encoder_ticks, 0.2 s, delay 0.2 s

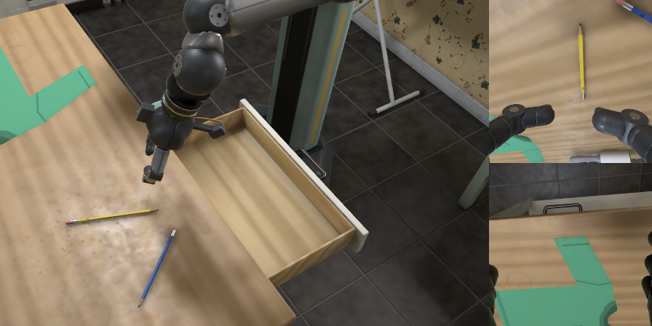R joints 137 -14 -133 55 -77 67 59, 578 36 1103, 0 0 -100, 0 100 0, 126, tips 0 -75 145, 23 74 147, 0 74 147, -23 74 147. L joints -54 136 44 56 -63 40 -11, 693 468 1001, 31 -21 -93, 49 87 -3, 29, tips 0 27 129, 23 -102 129, 0 -20 131, -23 -102 129. Torso joints 619. Camera 936 1043 1709, -42 -52 -75, -83 55 8
3610,1883,538,2676,1167,2814,2714,126,0,-75,145,23,74,147,0,74,147,-23,74,147,1431,3596,2546,2691,1328,2505,1920,29,0,27,129,23,-102,129,0,-20,131,-23,-102,129,619

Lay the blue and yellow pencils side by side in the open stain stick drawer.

3611,1883,539,2677,1167,2815,2714,126,0,-75,145,23,74,147,0,74,147,-23,74,147,1396,3603,2580,2654,1342,2494,2020,24,0,21,129,23,-103,129,0,-19,131,-23,-103,129,619
